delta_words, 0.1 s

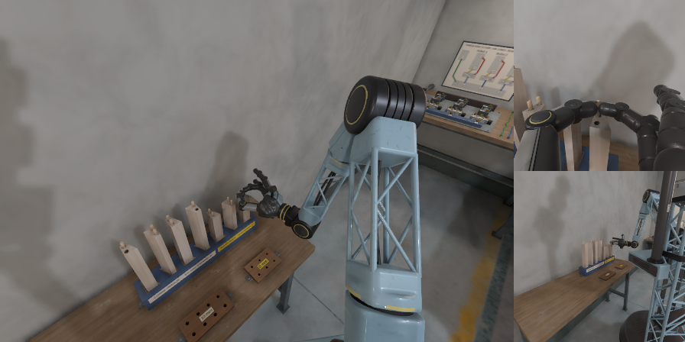R -57 652 668, -82 -2 57, 57 1 82, 0, tips 0 -15 158, 30 100 174, 0 8 160, -30 100 174. Base. Camera 908, 0 64 77, 100 0 0

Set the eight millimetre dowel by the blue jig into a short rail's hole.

R right 2 down 2 near 1t500502499i500500500m500495497r500500500 B500500500
